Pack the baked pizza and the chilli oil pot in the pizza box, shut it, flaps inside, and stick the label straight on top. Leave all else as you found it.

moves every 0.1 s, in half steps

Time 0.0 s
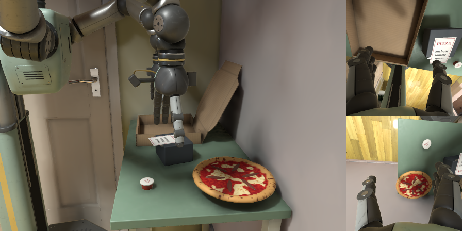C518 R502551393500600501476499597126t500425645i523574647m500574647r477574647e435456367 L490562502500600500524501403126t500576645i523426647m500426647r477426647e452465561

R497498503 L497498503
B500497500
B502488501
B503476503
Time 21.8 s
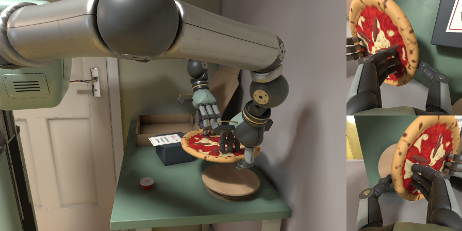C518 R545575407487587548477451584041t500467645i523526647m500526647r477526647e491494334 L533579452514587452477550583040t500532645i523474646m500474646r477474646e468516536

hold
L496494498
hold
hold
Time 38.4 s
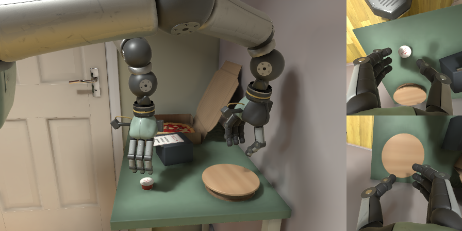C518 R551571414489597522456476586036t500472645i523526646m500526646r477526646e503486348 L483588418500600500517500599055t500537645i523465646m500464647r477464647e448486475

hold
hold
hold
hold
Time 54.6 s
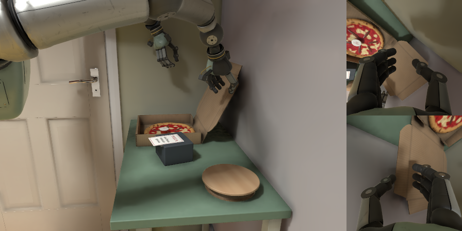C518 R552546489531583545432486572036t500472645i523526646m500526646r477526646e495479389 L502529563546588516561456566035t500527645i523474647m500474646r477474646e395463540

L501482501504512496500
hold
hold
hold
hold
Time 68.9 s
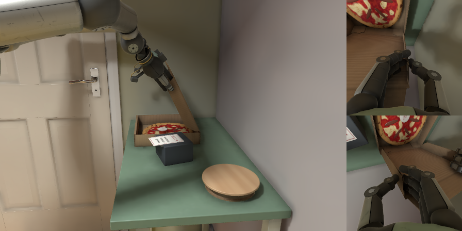C518 R497545496550570551464463586001t500480644i523498644m500498644r477498644e463484385 L493549555560579514485494599000t500515645i523505644m500498644r477487644e375488542

R453530500503496483500 L468524484500502483500
R448540500503498480500r500502501 L459532483502502479500
R446544501502498479500 L459538483502502476500
R448548500502498479500 L461542485501502477500
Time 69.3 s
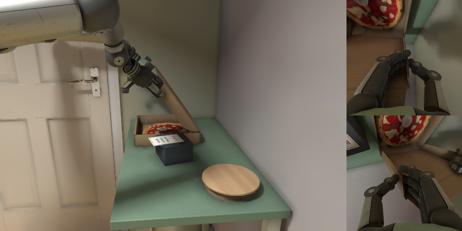C518 R490551496558562552459467585001t500480644i523498644m500498644r477498644e463487387 L486555554569571515484495599000t500515645i523505644m500498644r477487644e359496545

R449550499503496480500 L462544483502502479500
R455550499502496482500e485522531 L468542484502502479500
R460548499502498482500m500494497 L473540487502502479500
R465544498502498482500 L476538487502502482500
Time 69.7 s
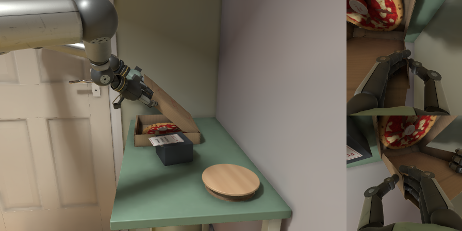C518 R482560495567552553454472584001t500480644i523498644m500498644r477499644e460492392 L478564553579559516483496599000t500515645i523505644m500498644r477487644e346502546

R468542498500498483500t500510497 L480536488502502484500
R476534498502498487500m500494496 L486526488502502487500
R482524498500498492500 L490516490502502490500m500504499r500496502
R486514500e496520507 L496508490
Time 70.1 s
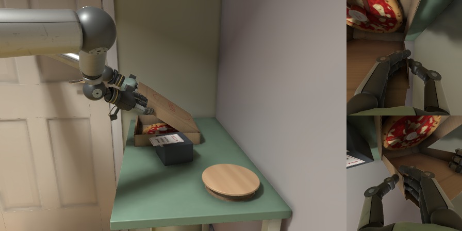C518 R477568494572543554451477584001t500480644i523498644m500499644r477500645e458497396 L474571553585549516483497599000t500515644i523505644m500498645r477486644e342505545

Rm500493496
R493502501500498500500 Lt500487495m500505498r500499501
L502496490
Rt500509497m500494496 Lt500489496m500504498
R493502498t500504499m500497498 Lt500495498m500502499r500499500
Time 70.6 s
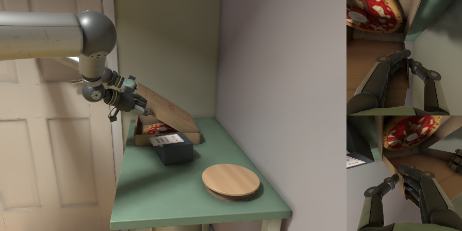C518 R477569494573543554451477584001t500480644i523498644m500498644r477500645e458499396 L473572553586549516483496599000t500515645i523505644m500498645r477486645e342505545

R492502497t500499500m500501500 L502496493t500501500m500499500
R493502493i500501500r500501500 L501498499i500499500
R495502491m500501500 L501498501t500500499r500498500
R490500490t500500499i500502500m500502500r500502500 L494496503t500499499i500498500m500498500
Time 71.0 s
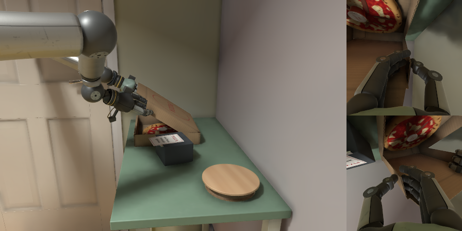C518 R476569493572543554451477584004t500477645i523499644m500499644r477500645e459499395 L473572553586549516484497599003t500519646i523504644m500498645r477484645e341505545

R482496490t500499499i500503500m500503500r500503500 L484492501t500500499i500497500m500497500r500498500
R471486489t500495500i500508501m500507501r500508501 L469482499t500504499i500492501m500492501r500494500
R455478490t500494500i500514502m500514502r500513501 L456474497t500509499i500484502m500485501r500489501
R454476486506502506500i500517502m500517502r500516501e497520503 L446466493t500509500i500484501m500483501r500489501
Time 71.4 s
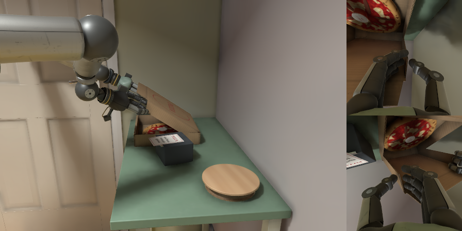C518 R471566492572543554450477584013t500475644i523505644m500506645r477507645e459502395 L468569554586549516484497599012t500521644i523497645m500491645r477479645e335504544

R461478482510506516500t500498501i500514502e502520496 L439462491t500506500i500483501r500493501
R475484474518510530500t500501501m500508501r500508501 L438460493t500502501i500486502m500492501r500497501e428504477
R488492464526512542500m500504501 L439460491t500499501r500500501e429512474
R497492462531514547500t500503500i500502501 L454468492i500494501r500502500e447508479
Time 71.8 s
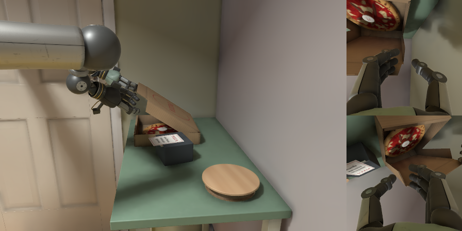C518 R465564488567549556460461583028t500473645i523518646m500518646r477519646e463507388 L456562553586549516484497599030t500526645i523481646m500479646r477472646e319505539

R500488462531516550500t500503499 L475482494r500503500
R505484473531514550500t500503500 L490492498t500499500m500499500r500503500
R514478486531514550500t500504500 Lr500503500
R520474492531514550500 Lr500503500
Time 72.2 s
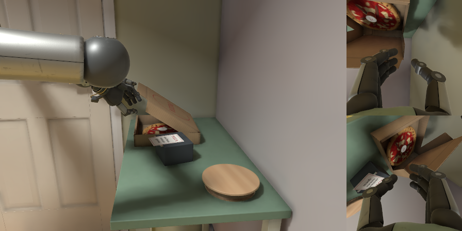C518 R466561482553558562489433573026t500475645i523520647m500519647r477519647e470512371 L451558552586549516484497599030t500525645i523477647m500477647r477475647e315505537

R520472495531514550500 Lr500502500
R517476498533514552500e507530438
R516484502533514552500e503534445
R514492506531514550500
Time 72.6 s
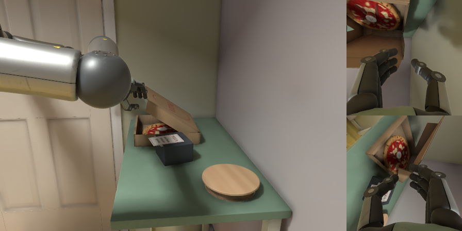C518 R470556482536560572530420552023t500478645i523520647m500520647r477520647e472519358 L451558552586549516484497599030t500525645i523477647m500477647r477477646e315505537

R511496509531514550500
R507498507526512542500
R504496504520510530500
R504496502512506519500
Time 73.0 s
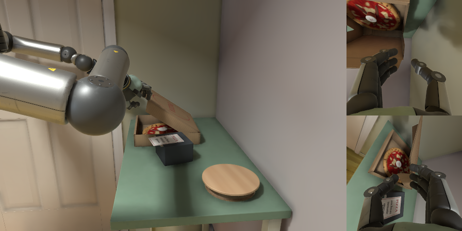C518 R472555484524555580558426533023t500478645i523520647m500520647r477520647e470528351 L451558552586549516484497599030t500525645i523477647m500477647r477477646e315505537

hold
R499498499503500500500
hold
R497498497500500500500
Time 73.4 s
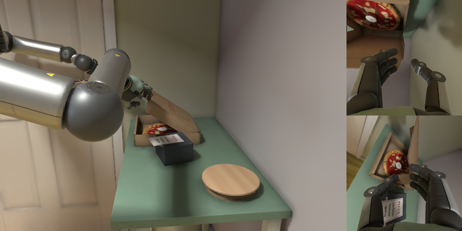C518 R473555484523553581561427530023t500478645i523520647m500520647r477520647e469530350 L451558552586549516484497599030t500525645i523477647m500477647r477477646e315505537

hold
hold
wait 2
L500498497
hold
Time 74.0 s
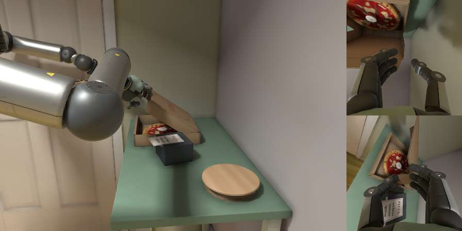C518 R472555484523554581561427531023t500478645i523520647m500520647r477520647e469529351 L451558552586549516484497599030t500525645i523477647m500477647r477477646e315505537

hold
hold
R494498497 L496498496 B501500500
R489498497 L490498496 B504499500
R485500495 L485498495 B507498500
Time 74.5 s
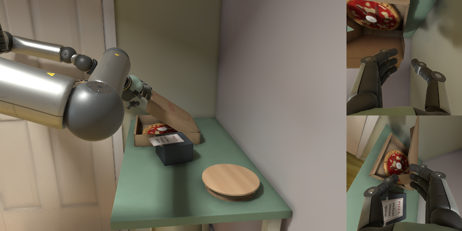C518 R472555484523554581561427531023t500478645i523520647m500520647r477520647e470529351 L451559552586549516484497599030t500525645i523477647m500477647r477477646e315505537

R482500495 L482498495 B510498500
R478500494 L477498497 B512498500
R472498496 L472498496 B513497500
R470498498e501498507 L470498495 B513497500
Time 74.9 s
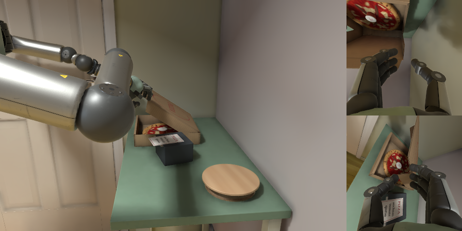C518 R473555484523554581561427531023t500478645i523520647m500520647r477520647e474531352 L452559552586549516484497599030t500525645i523477647m500477647r477477646e315506535

R472496494 L472496494 B513498500
R478496494 L477498497 B511498500
R480498497 L482498498 B509498500
R486500497 L487496495 B506498500
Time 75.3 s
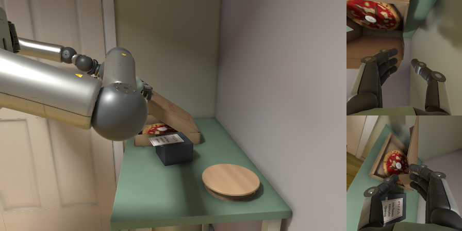C518 R473555484523554581561427531023t500478645i523520647m500520647r477520647e479530353 L452559552586549516484497599030t500525645i523477647m500477647r477477646e316506533

L493496496
R496498496 L494498497
hold
hold
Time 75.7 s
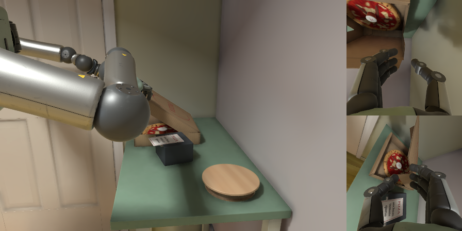C518 R472555484523554581561427531023t500478645i523520647m500520647r477520647e480531353 L451559552586549516484497599030t500525645i523477647m500477647r477477646e316506532

hold
hold
hold
hold
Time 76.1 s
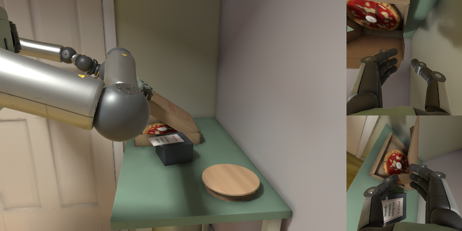C518 R473555484523554581561427531023t500478645i523520647m500520647r477520647e480531353 L452559552586549516484497599030t500525645i523477647m500477647r477477646e316506532

R501496501t500501500i500498500m500499500r500499500 L493476487492496500500t500501500i500499500r500499500
R508494509t500504500i500496500m500496500r500496500 L488452476482490501500t500504500i500496500m500496500r500496500
R508496523499496496500t500507498i500496499m500496499r500497499 L481426463470484501500t500507500i500492500m500492500r500492500
R505500534499494493500t500501500i500498500m500499500r500499500 L480408453462480500500t500510500i500490500m500489500r500490500
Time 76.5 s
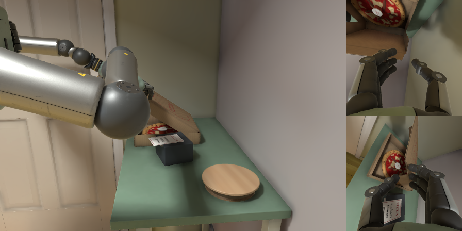C518 R474555487523554581560426532018t500481645i523517647m500517647r477517646e480530356 L449550548585551515477509597035t500527645i523474647m500474647r477474647e313506530

R502504540497494489500t500501500i500499500m500499500r500499500 L493412452456476500500t500512500i500488500m500488500r500488500
R498510538498494486500t500509497i500495499m500495499r500495499 L517426454450472500500t500513500i500488500m500488500r500488500e539500529
R491520528498492480500t500500501i500499500m500499500r500499500 L555446459443468499500t500513500i500488500m500488500r500488500
R484530518499492476500t500504499i500497499m500498499r500498499e495502515 L584464464439464497500t500513500i500488500m500488500r500488500
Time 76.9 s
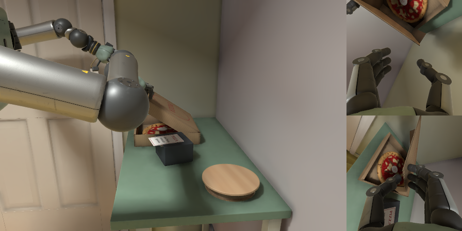C518 R474557494524553581552422535012t500485644i523516647m500515646r477515646e479530363 L451535539582555514461538584058t500538646i523462647m500462647r477462647e321505535

R479538507499494473500t500497502i500501500m500502501r500502501 L597478466438464498500t500513500i500488500m500488500r500488500
R473544498499494470500 L596488470443464501500i500491500m500491500r500491500
R470548495499494470500 L594512480452466507500
R473544495499496470500 L596534491462468512500
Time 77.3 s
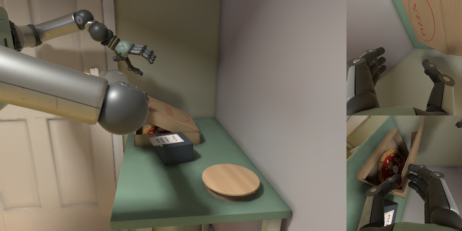C518 R469567496532547582530413539014t500483645i523517647m500516647r477516647e478532363 L475533533578562510440568543085t500552646i523449647m500449647r477449647e348499545

R483530497499498479500t500499500 L596548500466472516500
R492516497500498489500i500498500 L598552504468472516500e630488500
R496506496 L596554502468474516500e626490490
Ri500497500 L598556501470474518500e626492479
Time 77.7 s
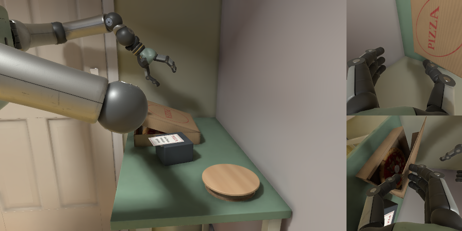C518 R467571496535544583520410539015t500483645i523518647m500516647r477516647e478531364 L493543534569572509428567516086t500553646i523449647m500449647r477449647e376496546

Re501498504 L595560501476478515500
Ri500496499 L592560501481482512500
Ri500496499 L585566502490490507500
R499498499499500499500i500496499 L581572501497496503500
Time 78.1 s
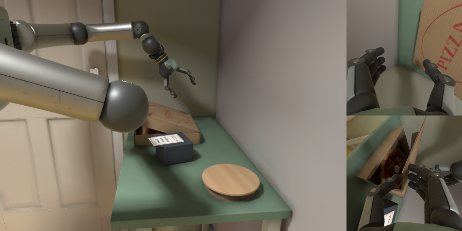C518 R467572496535544583521410539015t500483645i523517647m500516647r477516647e478531365 L516559534559581505420559492086t500553646i523449647m500448647r477449647e400498539

L581574501501500501500
L579574502501500504500
R499500496i500497498 L566570500500502511500
Ri500497498 L547562500500502517500e603510413
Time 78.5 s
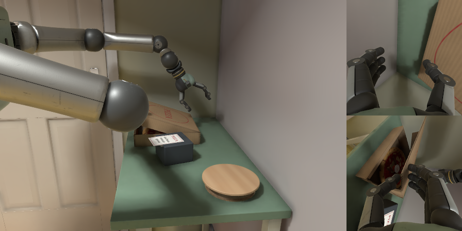C518 R467571496536544582520410540015t500483645i523516647m500516647r477516647e478531365 L531574535555583505417556491086t500553646i523449647m500448647r477449647e420504526

L527548499500500520500e594498405
L513526502501500516500e579504411
Ri500497499 L503508500501500510500e548506438
Le523504469
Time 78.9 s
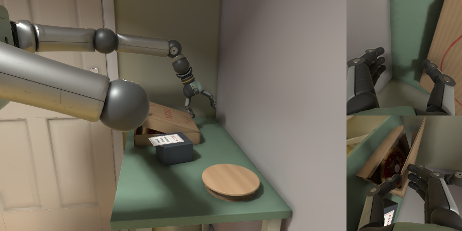C518 R467571496536544582520410540015t500483645i523516646m500516647r477516647e478531365 L537583535544590504411544492086t500553646i523449647m500448647r477449647e434504510

hold
hold
Ri500498500 L494498497
Ri500499500
L494498497
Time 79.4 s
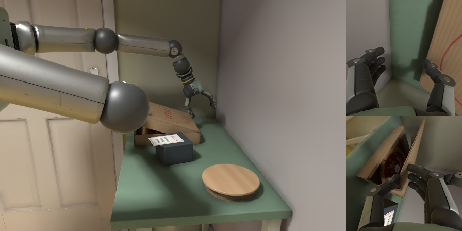C518 R467572496536544582520410540015t500483645i523514646m500516647r477516647e478531365 L537583535543590504410544492086t500553646i523449647m500448647r477449647e435504510

L493498496
R499498499i500500501 L493498496
hold
hold
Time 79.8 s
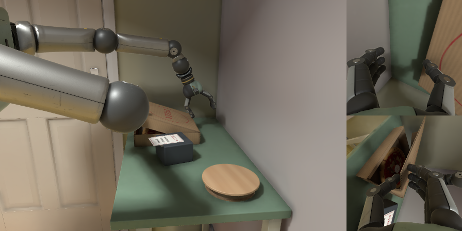C518 R467572496536544582520410540015t500483645i523515647m500516647r477516647e478531365 L536583535543590504410544491086t500553646i523449647m500448647r477449647e434504511

L494502497
R499498499500498497500i500500499 L494508497
R497498500496494490500 L494514500
R497498500493490481500 L494514500
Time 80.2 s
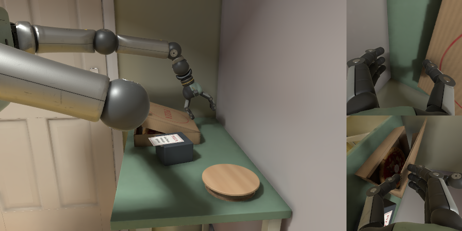C518 R467571496535544582514410542015t500483645i523516646m500516647r477516647e479530365 L536585535543590504410544492086t500552646i523449647m500448647r477449647e434505511

R497498500491486473500i500501500 L494510500t500502499
R496500501487484469500 L496510498
R496506501485484467500i500499500e505460523 Lt500504499
R496510501485484464500 Lt500505500
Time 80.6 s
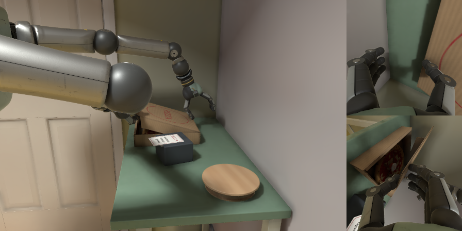C518 R466572497536543583488414550016t500482645i523518647m500516647r477516647e480523369 L536586535543590504410543491084t500551645i523449647m500448647r477449647e435505510

R496508501485482464500
R494508500485482464500i500497500 Lt500506500
R494510500485484464500i500496499 L497508500
R494512500485484464500t500503499i500494499 Lt500507500
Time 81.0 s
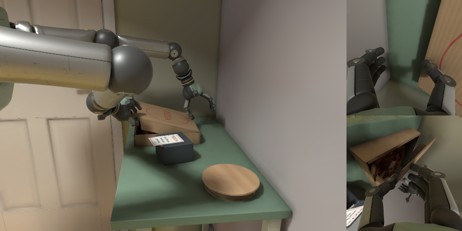C518 R465574497537542583460427555019t500479646i523521648m500516647r477516647e480516374 L536586535543590504410543491085t500551645i523449647m500448647r477449647e435505509

R497512500485482464500i500492498 Lt500507500
R497512500485482464500t500505498e494458531 Lt500508500
R499512499484484463500i500489497
R499514499484484463500t500506498i500487496
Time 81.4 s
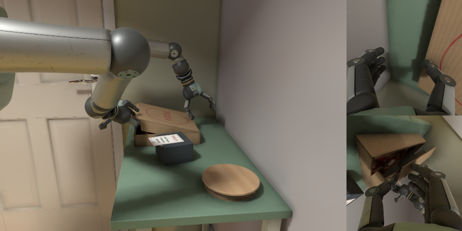C518 R463577497538540583436446555018t500480645i523522649m500516647r477516647e479508380 L536585535543590504410543491085t500552645i523449647m500448647r477449647e435505509

R500514500484484463500 Lt500508500
R501514499483484464500t500506499i500485495 Lt500509499
R503510500485488470500i500485495
R504508502489492477500t500505499i500485495
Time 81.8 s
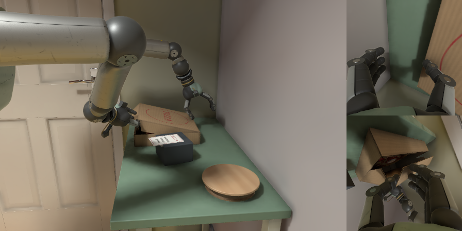C518 R462580496539540583421468552016t500482645i523519647m500516647r477516647e476502386 L536585535543590504410543492086t500552645i523449647m500448647r477449647e435505509

Ri500485495e497498508 Lt500510499
R507500502497498494500i500486495
hold
Ri500486494 Lt500510499
R506498503500500500500t500503499i500487495m500502500r500502500
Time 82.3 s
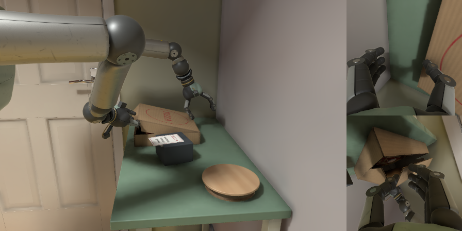C518 R462581496539540583419472552016t500482645i523518647m500516647r477516647e476502387 L536585536543590504410543492086t500552645i523449647m500448647r477449647e435505509

R506496503505504509500t500499499i500491495m500505500r500505500 Lt500511499
R504492504509508519500t500494499i500496496m500509500r500508500
R503488503512514530500t500489499i500502497m500511500r500511500
R501486501516520540500t500486499i500508499m500510500r500510500
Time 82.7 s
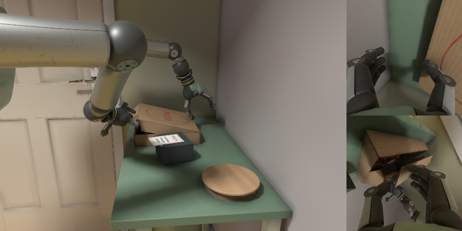C518 R462579497538541583427459554027t500478644i523516644m500523647r477523647e477505384 L536585536543590504410543491086t500553645i523449647m500448647r477449647e435505509

R500486503519522543500t500487500i500510501 Lt500511498
R500490503520522542500t500489500i500510501
R501492501520520542500t500492500i500509501e503542475 Lt500511498
R500492500519520540500t500497501i500506502 L493510498
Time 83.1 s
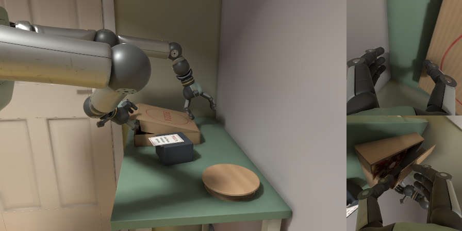C518 R463578498539541583449435556045t500467644i523525644m500529647r477529647e479516377 L537585536543590504410543491087t500553645i523449647m500448647r477449647e435505509

R500492500519520537500t500502501 Lt500511499
R501492499519520537500i500501502
R503492494519518537500t500504500
R502494490517516536500 L493508498
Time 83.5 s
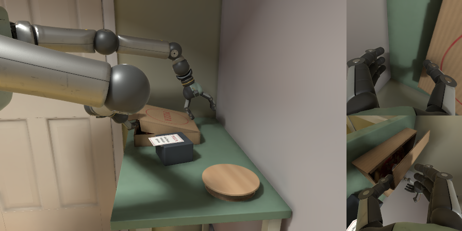C518 R463576497539541583483415550045t500467645i523530646m500530647r477530647e478526371 L537585536543590504410543492087t500553645i523449647m500448647r477449647e435505509

R501496475515514530500e501526466 L496500498
R497494459511512523500e505514459 L501492501500500497500
R487490457508510517500e505512462 L516488502500500494500
R473486465504508516500e499518473 L528490501500500492500
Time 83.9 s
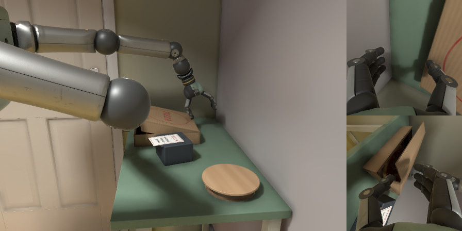C518 R463575491538541583504410543044t500468645i523530647m500530647r477530647e479530363 L538584536544590504411545491095t500561644i523449647m500448647r477449647e437505507

R457478483498508516500e489530494 L535496499503500489500t500498500
R445472503495508515500e476548518 L533502499502500487500t500492501
R450474526497506511500e469550537 L520516498502500487500t500491501e499524496
R462480541497504506500e468540547 L507526499502500487500e479512539
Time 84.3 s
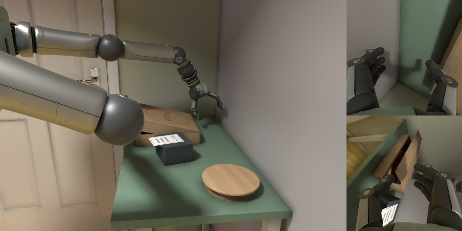C518 R453570491538547580516412544043t500468645i523530647m500530647r477530647e475539366 L546586537551586505415552492091t500558645i523449647m500448647r477449647e441510498

R477488555e473522553 L499518501502498490500e481504538
R489494558e477506552 L496508498500500494500e490508515
R495496547e483500543 L496500493500500497500e499508501
R498496532e488498531 Le503506494
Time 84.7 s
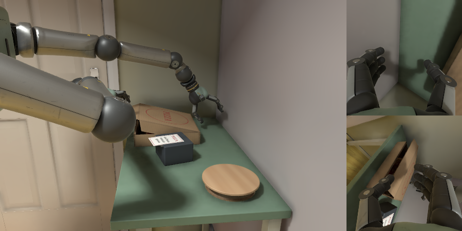C518 R450569503538548579517412545043t500468645i523530647m500530647r477530647e470541377 L547589537555583505417556492088t500554645i523449647m500448647r477449647e438511504

R498496516e494498514
Re498498504
hold
hold
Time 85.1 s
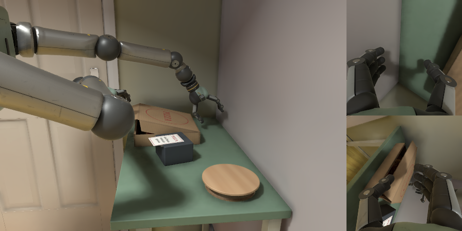C518 R450568505538548579517412545043t500468645i523530647m500530647r477530647e469541379 L547589537556583505417556492088t500554645i523449647m500448647r477449647e438510504

L494498497
R500500497 L493498496
R504504496 L487502495
R510508496 L483506494
R514510498 L482506492
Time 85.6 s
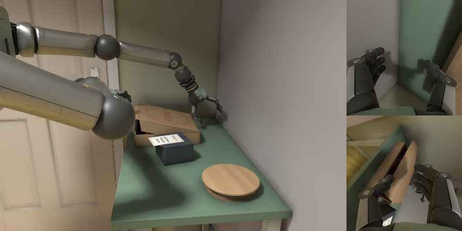C518 R451570505538548579517412545043t500468645i523530647m500530647r477530647e469541379 L546590537556583505417556492088t500554645i523449647m500448647r477449647e436510508

R517510498 L485504493
R517510498
R514512498
R513514499
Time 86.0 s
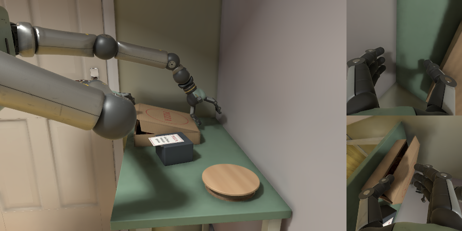C518 R454572505538548579517412545043t500468645i523530647m500530647r477530647e470540377 L544591536556583505417556492088t500554645i523449647m500448647r477449647e434510511

R513516499
R516518499
R518518499
R523516501t500500501
